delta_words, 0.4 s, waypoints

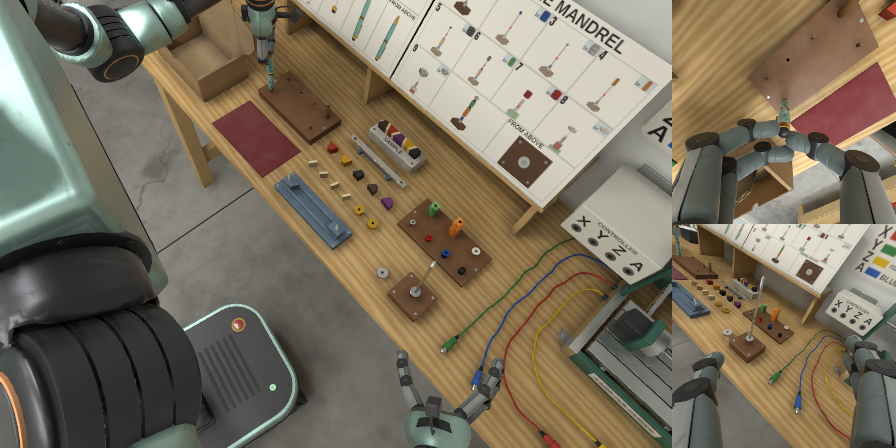R 209 734 116, 34 36 87, 90 -39 -19, 126, tips 0 -75 146, 12 74 147, -12 74 147. L -132 784 821, -3 100 3, -1 3 -100, 0, tips 0 10 131, 12 -12 132, -12 3 127. Base. Camera 927, 4 90 44, 100 -4 0

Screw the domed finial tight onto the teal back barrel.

R right 0 tipaway 0 L right 1 down 6 away 1 cw 10t500484488i500519487m500504496 B500500500
